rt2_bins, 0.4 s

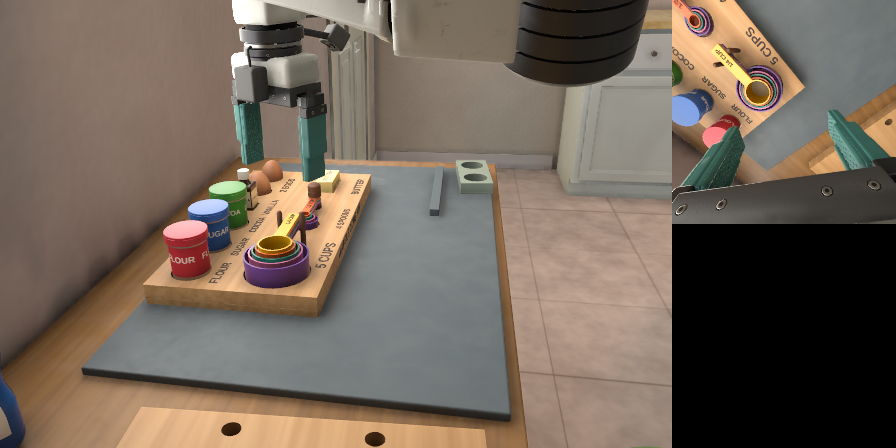R 712 163 215, 0 0 -100, -87 50 0, 94. Base. Camera 502 810 436, 20 -89 -41, -98 -20 -4

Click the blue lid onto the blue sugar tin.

1 128 128 128 128 128 128 0 128 128 128
